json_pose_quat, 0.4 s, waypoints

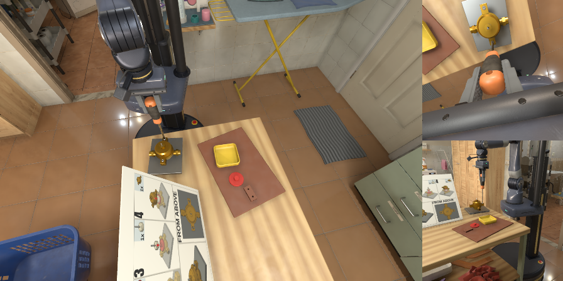R 405 167 1084, -2 0 -100, 17 -99 0, 31. Base. Camera 774 362 1507, -53 -3 -84, -7 100 0
{"arm": {"position": [0.405, 0.167, 1.084], "rotation": [0.000, -0.996, -0.086, 0.008], "gripper": 0.031}, "base": [0.000, 0.000, 0.000]}

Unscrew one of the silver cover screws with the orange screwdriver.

{"arm": {"position": [0.405, 0.166, 1.088], "rotation": [0.002, -0.956, 0.293, 0.008], "gripper": 0.021}}
